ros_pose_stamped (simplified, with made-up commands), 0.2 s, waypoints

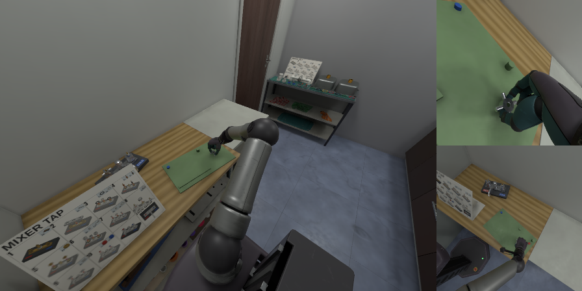R 464 -435 35, 2 0 -100, 99 15 2, 9, tips 15 30 124, 15 64 125, 7 44 69, -10 40 60, -21 40 54. Base. Camera -6 87 757, 46 -56 -68, -77 -64 0
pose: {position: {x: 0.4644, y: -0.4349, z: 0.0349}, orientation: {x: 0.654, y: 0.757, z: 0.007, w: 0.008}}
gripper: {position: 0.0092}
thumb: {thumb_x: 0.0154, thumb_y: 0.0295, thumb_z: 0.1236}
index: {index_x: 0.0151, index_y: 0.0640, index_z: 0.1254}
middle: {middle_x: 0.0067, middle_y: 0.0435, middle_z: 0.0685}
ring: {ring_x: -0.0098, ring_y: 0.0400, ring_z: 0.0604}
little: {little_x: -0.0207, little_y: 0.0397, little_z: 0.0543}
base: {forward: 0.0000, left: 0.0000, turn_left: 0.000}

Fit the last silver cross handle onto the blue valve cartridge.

pose: {position: {x: 0.4646, y: -0.4351, z: 0.0577}, orientation: {x: 0.654, y: 0.756, z: 0.007, w: 0.008}}
gripper: {position: 0.0000}
thumb: {thumb_x: 0.0172, thumb_y: 0.0478, thumb_z: 0.1175}
index: {index_x: 0.0183, index_y: 0.0454, index_z: 0.1182}
middle: {middle_x: 0.0067, middle_y: 0.0435, middle_z: 0.0664}
ring: {ring_x: -0.0098, ring_y: 0.0405, ring_z: 0.0582}
little: {little_x: -0.0206, little_y: 0.0397, little_z: 0.0525}
base: {forward: 0.0000, left: 0.0001, turn_left: 0.000}
